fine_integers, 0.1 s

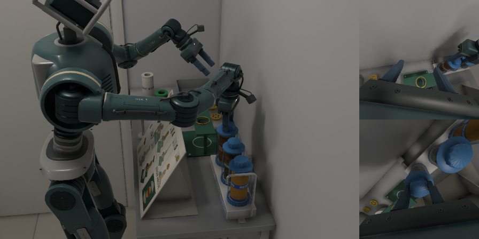R 538 22 206, 0 0 -100, -45 -89 0, 43. L 497 257 326, 68 -25 -69, -34 -94 0, 77. Base. Camera 267 -1341 1070, 6 85 -52, 100 -8 -1
53760,2174,20593,30570,-7197,14,4302,49655,25660,32607,27267,-4842,11626,7700,0,0,0

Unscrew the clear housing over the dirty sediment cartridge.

53860,2089,20566,31320,412,38,5402,49693,25656,32591,27271,-4843,11620,7700,-4,1,0
